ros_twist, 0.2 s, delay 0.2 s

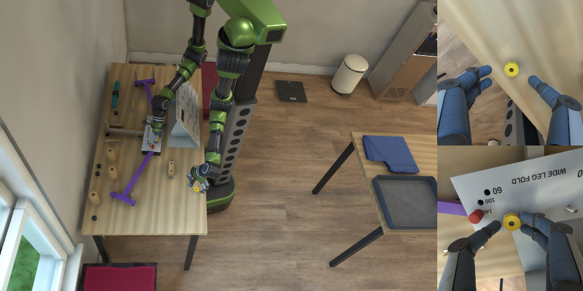R 336 46 870, -1 -2 -100, -41 -91 2, 30, tips 0 -23 144, 12 24 147, -12 24 146. L 198 382 855, -4 4 -100, 59 -81 -5, 58, tips 0 38 145, 12 -37 147, -12 -37 147. Base. Camera 579 1161 2446, -29 -51 -81, -94 31 15

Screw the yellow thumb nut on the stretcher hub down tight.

right_twist: {linear: {x: -0.008, y: 0.000, z: 0.001}, angular: {x: -0.03, y: 0.00, z: 1.93}}
right_gripper: {position: 0.036}
right_thumb: {thumb_x: 0.000, thumb_y: -0.005, thumb_z: 0.002}
right_index: {index_x: 0.000, index_y: 0.000, index_z: 0.000}
right_middle: {middle_x: 0.000, middle_y: 0.000, middle_z: 0.000}
left_twist: {linear: {x: 0.000, y: 0.000, z: 0.000}, angular: {x: 0.00, y: 0.00, z: 0.00}}
left_gripper: {position: 0.059}
left_thumb: {thumb_x: 0.000, thumb_y: 0.000, thumb_z: 0.000}
left_index: {index_x: 0.000, index_y: 0.000, index_z: 0.000}
left_middle: {middle_x: 0.000, middle_y: 0.000, middle_z: 0.000}
cmd_vel: {linear: {x: 0.000, y: 0.000}, angular: {z: 0.00}}
